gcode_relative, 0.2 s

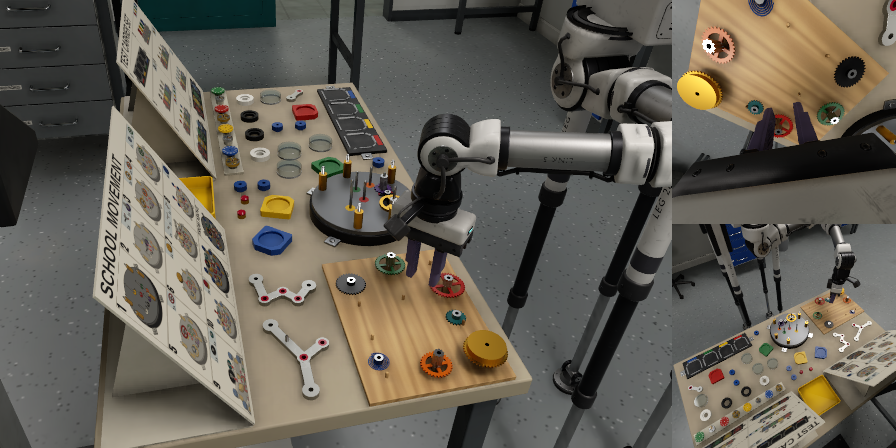R 606 226 84, -1 -1 -100, 71 -71 0, 27. Base. Camera 926 861 702, -21 -76 -61, -97 24 4

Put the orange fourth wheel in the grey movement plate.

G91 G1 X6.0 Y46.6 Z-6.9 A0.1 B-0.2 C-5.3 S26.9
